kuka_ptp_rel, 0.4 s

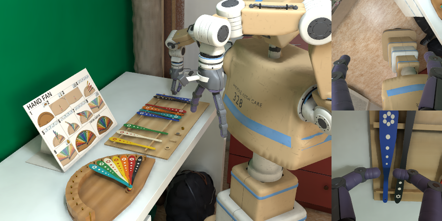R joints 84 109 -123 48 -59 28 -4, -32 -765 771, 0 0 -100, 77 64 0, 19, tips 0 -18 130, 0 17 130. L joints 164 0 -144 84 -51 77 -106, 373 168 1168, 0 0 -100, 0 -100 0, 126, tips 0 75 146, 0 -74 147. Torso joints 439. Base. Camera 887 960 1678, -39 -80 -46, -90 44 0

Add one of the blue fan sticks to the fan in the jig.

R: PTP_REL {A1 5.06, A2 -1.50, A3 -9.40, A4 -1.31, A5 4.87, A6 1.90, A7 2.61}
R: GRIP(18.9)
